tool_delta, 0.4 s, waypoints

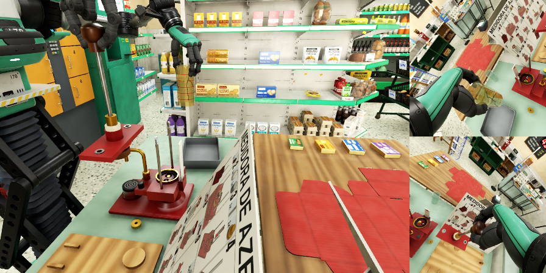R -178 8 403, 0 100 1, 99 0 -16, 19, tips 15 29 124, 23 62 125, 6 63 125, -10 43 56, -22 42 51. L -62 111 751, 0 100 0, -77 0 64, 50, tips 14 -11 124, 24 -76 125, 6 -76 125, -10 -43 56, -22 -42 51. Camera 1255, -1 41 91, 100 1 0

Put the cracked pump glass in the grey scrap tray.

R500499498500500500485t500510498i499494498m500493497r500500500l501499500 L393541544499500471485t502480497i499510498m500510497r500500500l501500500
